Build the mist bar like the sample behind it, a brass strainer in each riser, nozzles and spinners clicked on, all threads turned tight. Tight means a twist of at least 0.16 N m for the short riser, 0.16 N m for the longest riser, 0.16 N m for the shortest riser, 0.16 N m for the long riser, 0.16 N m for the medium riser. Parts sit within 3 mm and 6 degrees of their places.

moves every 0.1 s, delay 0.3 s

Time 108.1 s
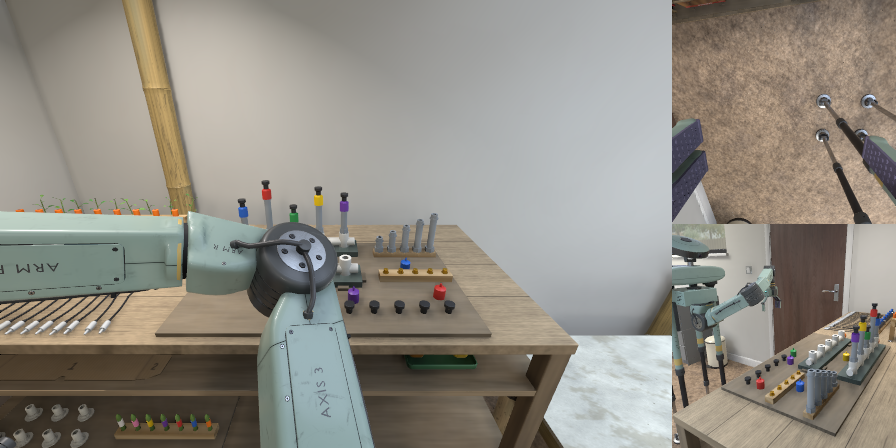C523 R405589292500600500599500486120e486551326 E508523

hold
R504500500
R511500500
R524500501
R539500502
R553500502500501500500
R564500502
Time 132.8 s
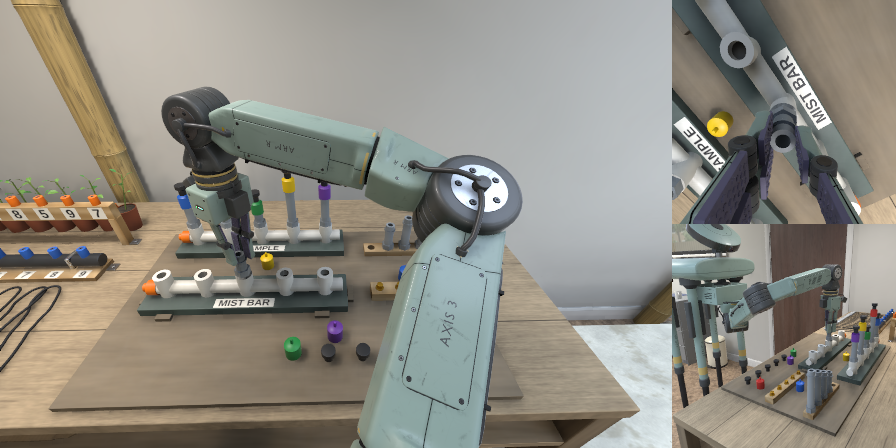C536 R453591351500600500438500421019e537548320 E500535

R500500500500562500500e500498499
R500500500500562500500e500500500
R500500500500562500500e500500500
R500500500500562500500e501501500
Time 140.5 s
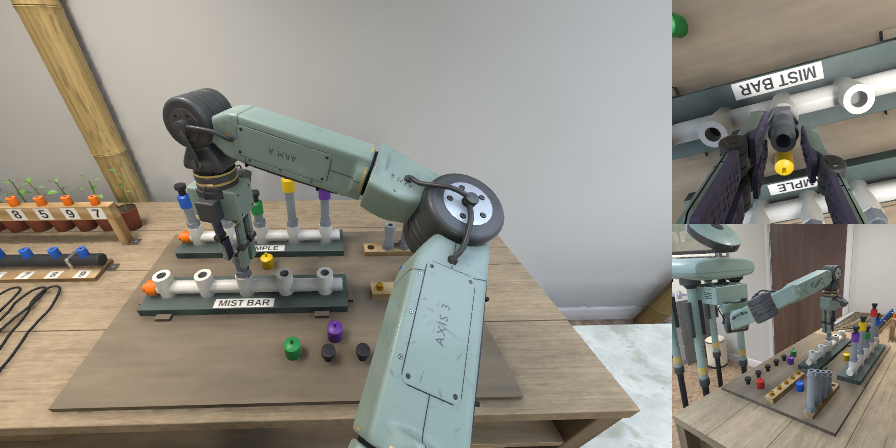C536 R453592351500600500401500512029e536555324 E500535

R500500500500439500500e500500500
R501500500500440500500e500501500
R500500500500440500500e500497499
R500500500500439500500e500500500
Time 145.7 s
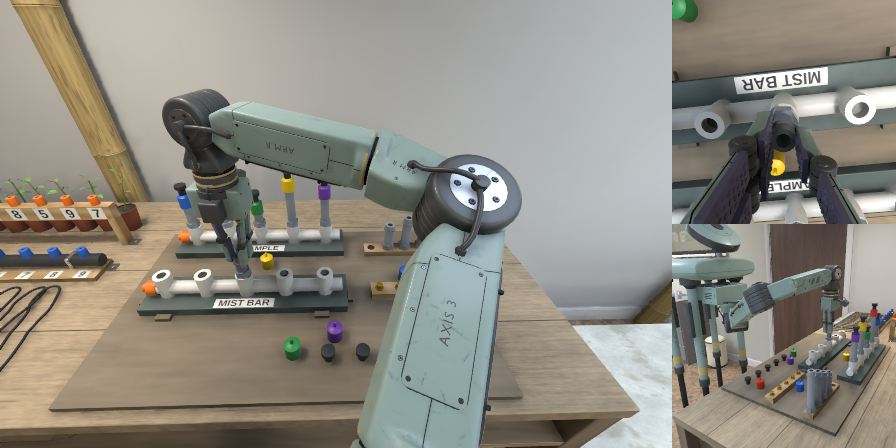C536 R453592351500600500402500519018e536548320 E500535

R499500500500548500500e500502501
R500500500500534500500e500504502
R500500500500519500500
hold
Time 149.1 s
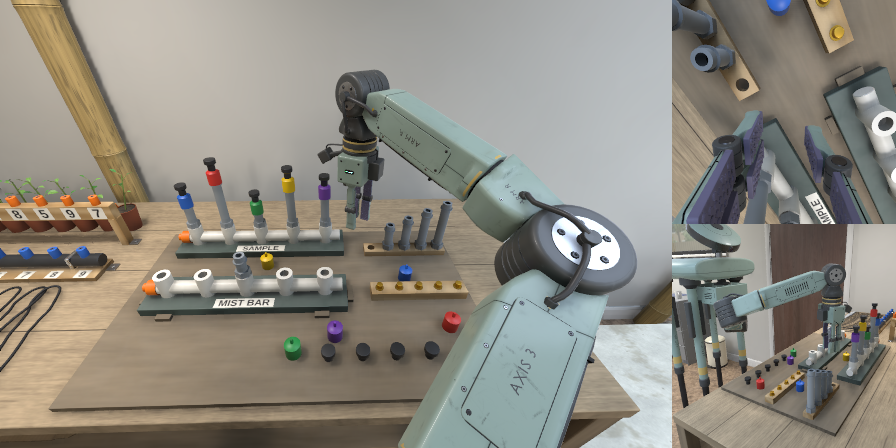C536 R513589379499600499463499407035e561557307 E500535

R520507509500496500500
R509507505
R502506502
hold
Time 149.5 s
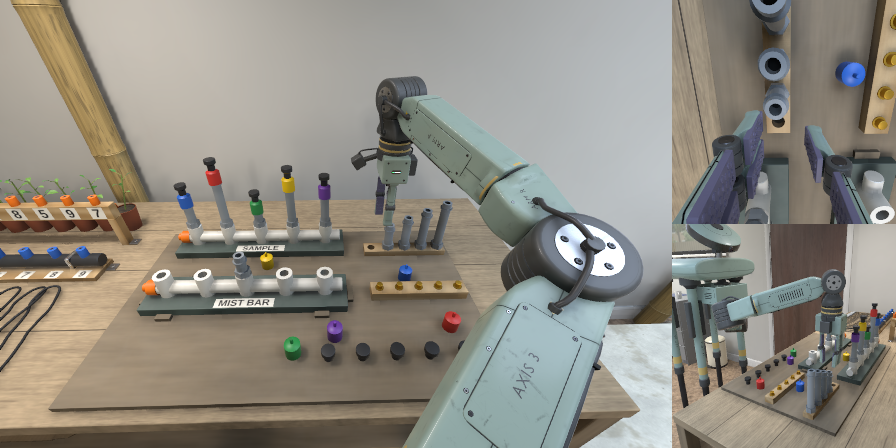C536 R530593387500600500502500400035e562559307 E500535

hold
hold
hold
R500507500
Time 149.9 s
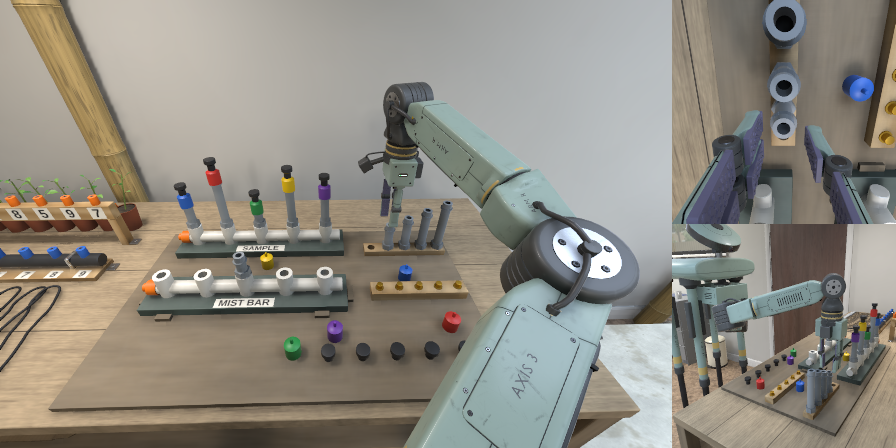C536 R533595388500600500503500400035e563560307 E500535

R500513500
R500515500
R500511500
R500506500
hold
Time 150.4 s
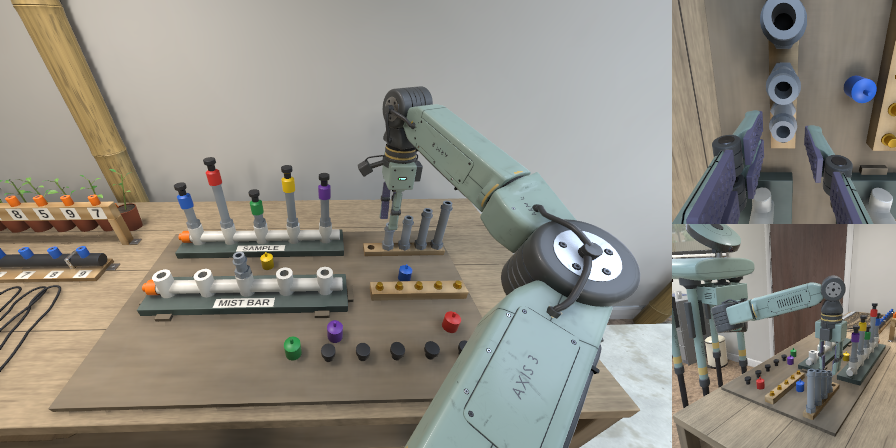C536 R533597388500600500503500400035e563561307 E500535

hold
R500500500501500500480
hold
R500500500500500500500
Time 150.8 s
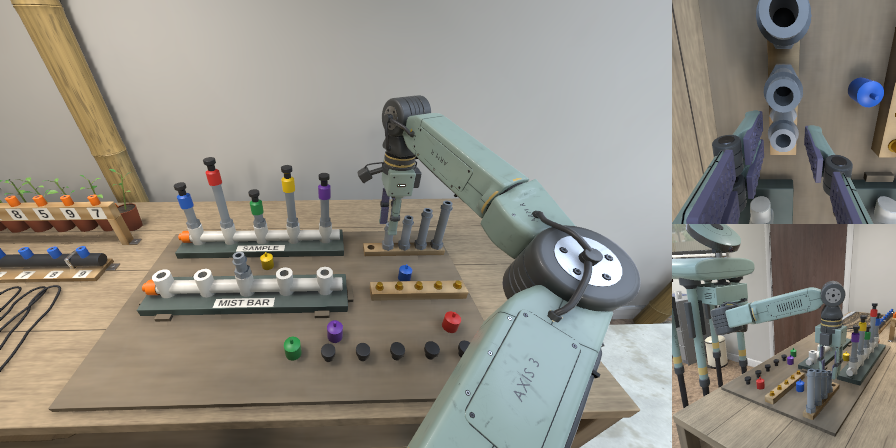C536 R533600388500600500503500400035e564563307 E500535

hold
hold
hold
hold
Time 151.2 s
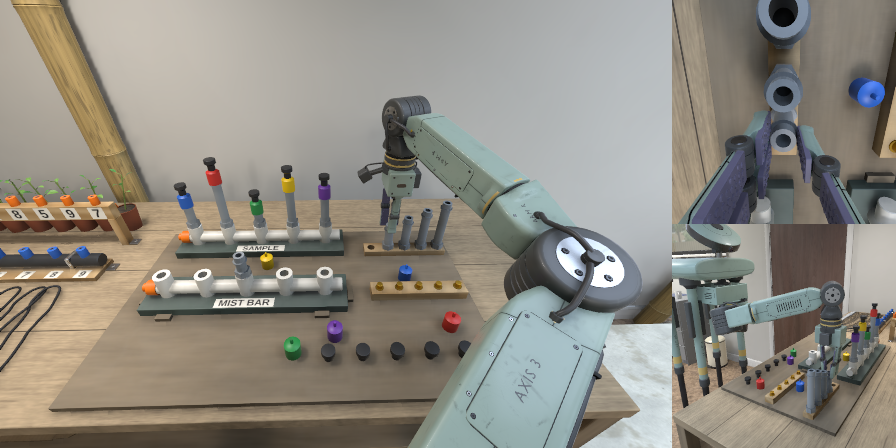C536 R533600388500600500503500400019e564563306 E500535

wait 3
R500494500
R500486500
R498475499500499500500
R495466498500496499500
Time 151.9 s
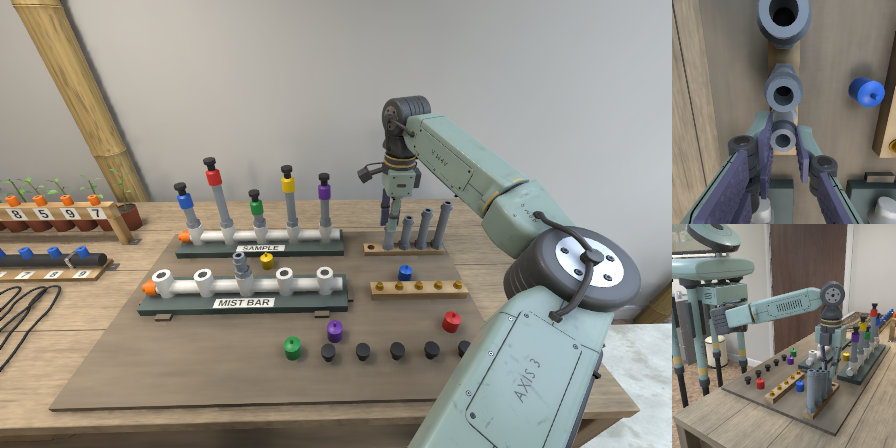C536 R533600388500600500503500400019e564563307 E500535

R483458495500490499500
R470454491500484500500
R456461486500479500500
R446471483500475500500
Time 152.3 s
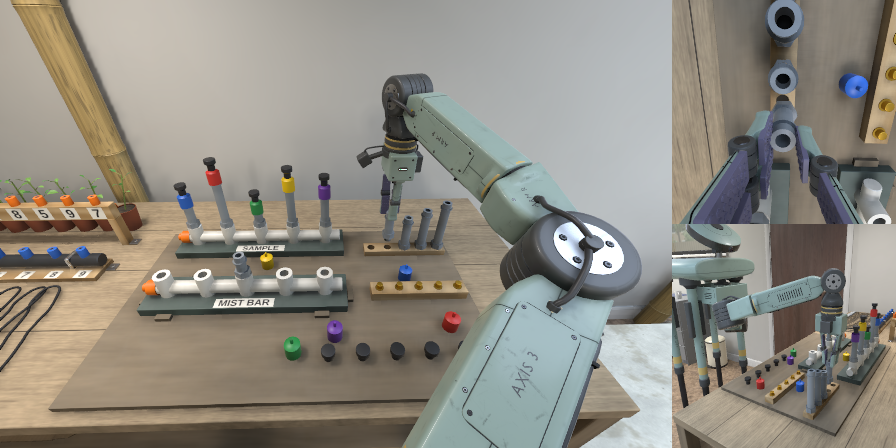C536 R530586387500600500510500400019e560556307 E500535

R441482482499471500500
R440488481499469500500
R437492480499465500500
R438495481500465500500
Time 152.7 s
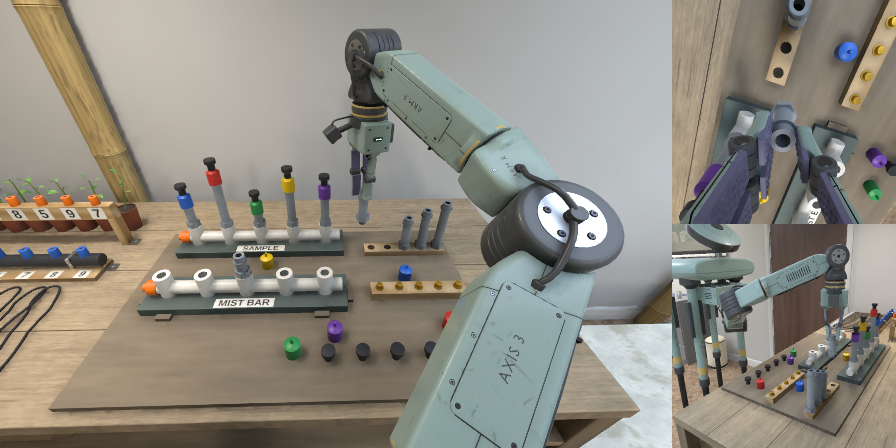C536 R512574382501600501538500407019e555550310 E500535

R438497481500463501500
R437497480499462501500
R438497480499463501500
R437497481500463500500
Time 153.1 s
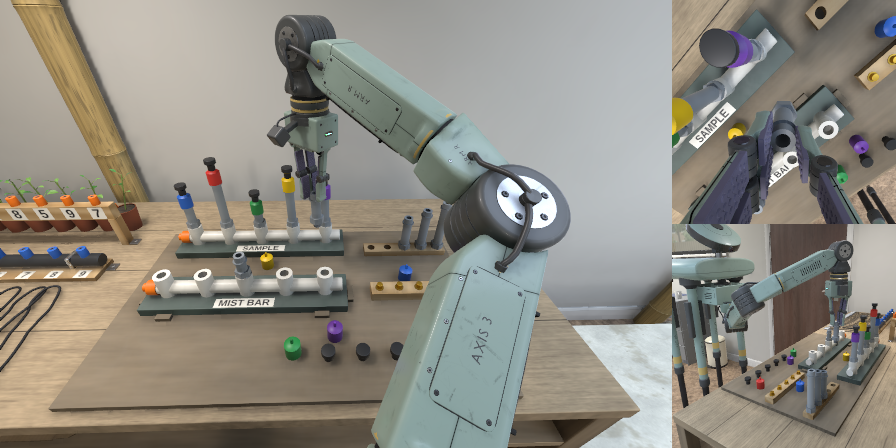C536 R486571373501600500578500438019e546549315 E500535

R437497481500464500500
R438496481500466500500
R438498480500468501500
R438500481500471501500
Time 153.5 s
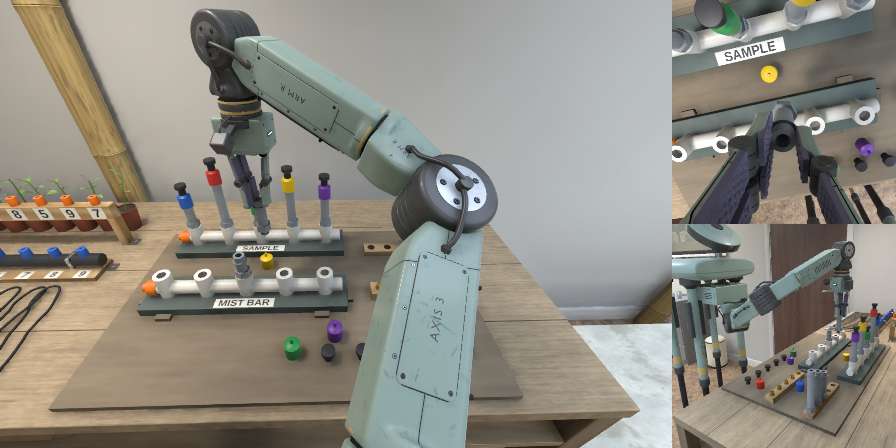C536 R460570365501600500599499487019e531549323 E500535

R438504481500474501500
R440509481500477500500
R449516484500484500500
R460521488500489501500
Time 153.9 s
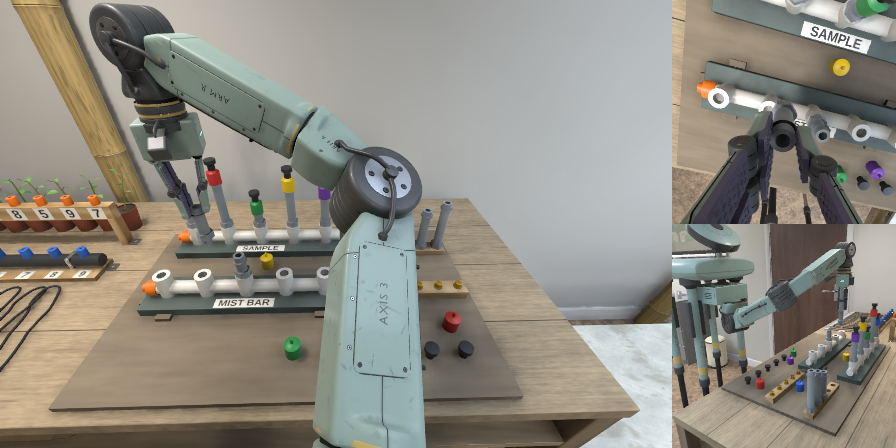C536 R433569357501600500595500532019e512548328 E500535

R476523492
R489522496
R497516499
R500510501500500500500
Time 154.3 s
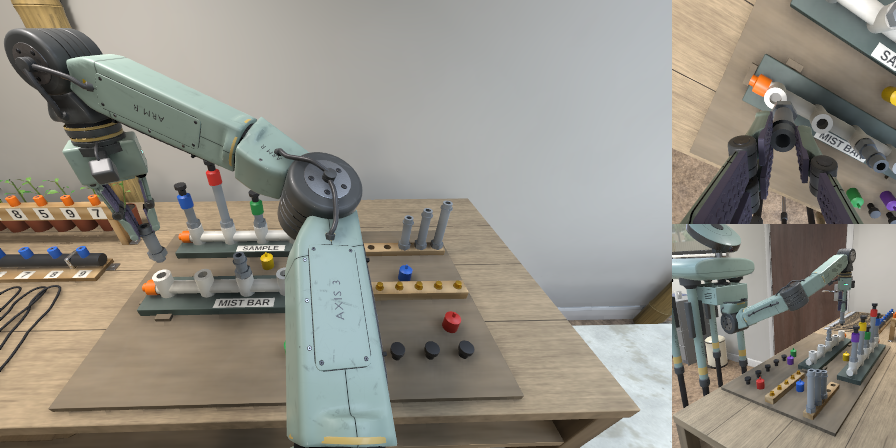C536 R414576350501600500585500552019e494551330 E500535

hold
hold
hold
R500502500
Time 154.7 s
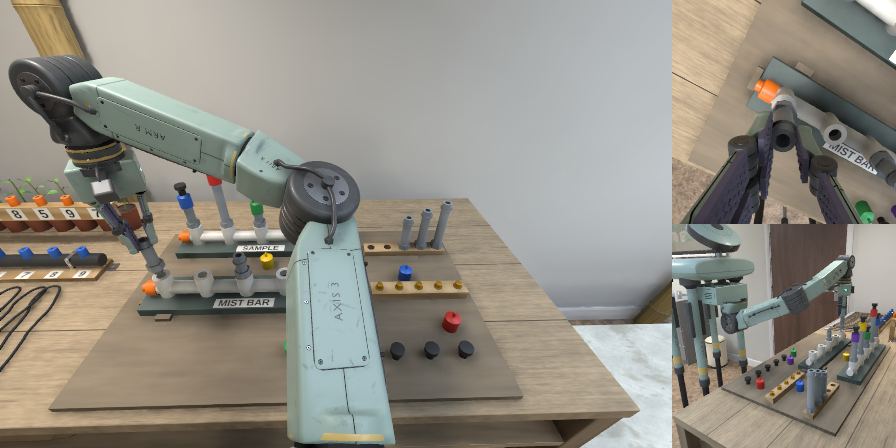C536 R412582350500600500585500553019e494554331 E500535

R500506499
R500508499
R500508500
R500506500
R500505500
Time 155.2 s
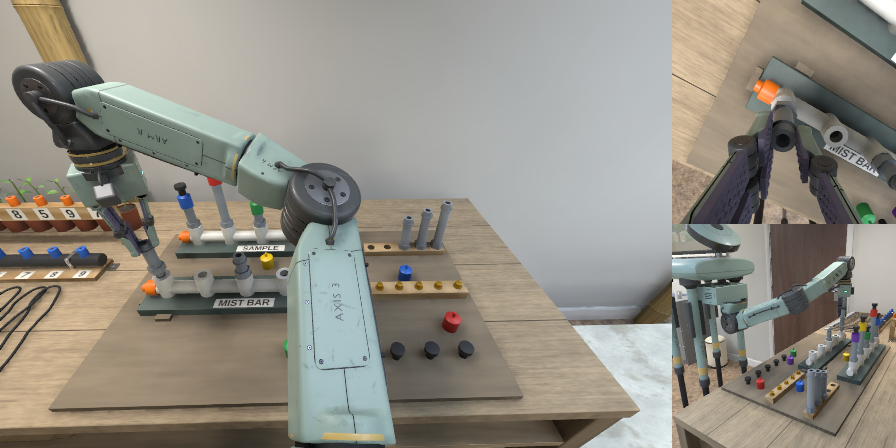C536 R412584350500600500585500552019e494555332 E500535

hold
hold
R500502500500525500500
R500502500500549500500
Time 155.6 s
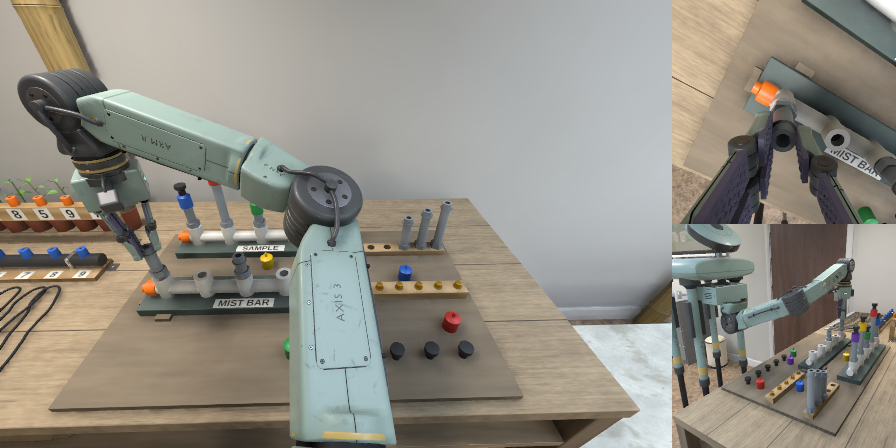C536 R412586350500600500585500552019e495556332 E500535

R500502500500561500500
R500502500500562500500
R500502500500563500500
R500502500500562500500
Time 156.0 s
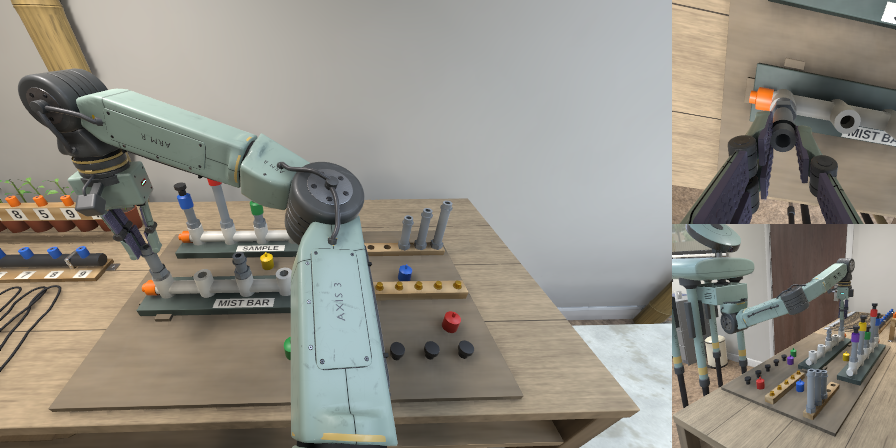C536 R412586350500600500599500511019e495555332 E500535

R500502500500563500500
R500502500500564500500
R499502500500562500500
R499502500500562500500e500495498
